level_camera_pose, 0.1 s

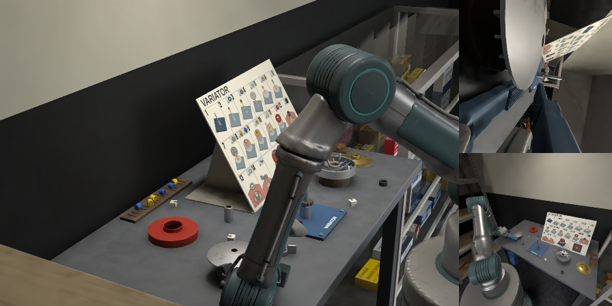R 84 669 1130, 25 22 94, 23 -96 16, 21. Base. Camera 719, 0 38 93, 100 1 0
R521667532525522594523404516021 B500500500

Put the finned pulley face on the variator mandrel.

R519668535525522594523404517021
